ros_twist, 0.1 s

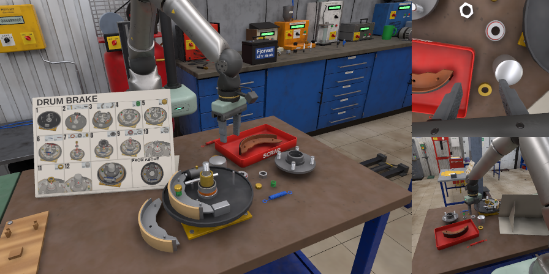R 552 164 116, -1 0 -100, 39 -92 -1, 53. Camera 1232 -169 487, -84 31 -44, 37 93 -6

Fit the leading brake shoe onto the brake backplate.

twist: {linear: {x: 0.113, y: -0.195, z: 0.057}, angular: {x: 0.01, y: 0.02, z: -1.79}}
gripper: {position: 0.053}
